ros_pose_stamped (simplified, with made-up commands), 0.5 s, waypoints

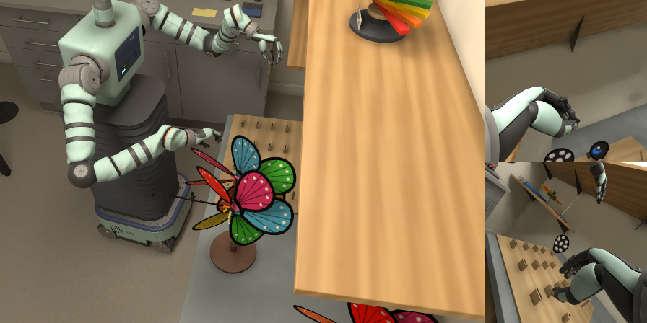R 459 -151 934, 26 35 -90, 70 58 42, 26, tips 13 20 104, 20 59 106, 5 58 105. L 621 54 1189, 42 -48 -77, -91 -24 -34, 5, tips 13 -30 104, 20 -48 105, 5 -47 105. Base. Camera 804 -1106 1994, -15 64 -75, 96 27 3
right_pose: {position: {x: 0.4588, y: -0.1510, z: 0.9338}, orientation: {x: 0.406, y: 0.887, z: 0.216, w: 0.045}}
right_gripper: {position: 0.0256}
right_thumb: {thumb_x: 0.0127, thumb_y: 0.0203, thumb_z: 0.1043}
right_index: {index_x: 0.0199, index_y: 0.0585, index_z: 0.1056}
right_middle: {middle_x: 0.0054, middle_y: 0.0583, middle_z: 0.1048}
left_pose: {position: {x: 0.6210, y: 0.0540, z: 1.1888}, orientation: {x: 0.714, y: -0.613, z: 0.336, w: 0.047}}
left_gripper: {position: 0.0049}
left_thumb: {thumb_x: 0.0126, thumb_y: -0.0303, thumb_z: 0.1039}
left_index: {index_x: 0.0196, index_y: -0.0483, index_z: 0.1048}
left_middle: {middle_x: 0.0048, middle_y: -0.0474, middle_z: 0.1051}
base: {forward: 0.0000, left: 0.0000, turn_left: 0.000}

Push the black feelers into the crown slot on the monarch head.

right_pose: {position: {x: 0.4640, y: -0.1507, z: 0.9310}, orientation: {x: 0.407, y: 0.887, z: 0.214, w: 0.042}}
right_thumb: {thumb_x: 0.0128, thumb_y: 0.0201, thumb_z: 0.1043}
right_index: {index_x: 0.0199, index_y: 0.0582, index_z: 0.1051}
right_middle: {middle_x: 0.0053, middle_y: 0.0585, middle_z: 0.1049}
left_pose: {position: {x: 0.6278, y: 0.0547, z: 1.1851}, orientation: {x: 0.715, y: -0.612, z: 0.334, w: 0.049}}
left_gripper: {position: 0.0000}
left_thumb: {thumb_x: 0.0132, thumb_y: -0.0382, thumb_z: 0.1013}
left_index: {index_x: 0.0195, index_y: -0.0455, index_z: 0.1036}
left_middle: {middle_x: 0.0046, middle_y: -0.0428, middle_z: 0.1031}
base: {forward: 0.1200, left: 0.0089, turn_left: -0.004}
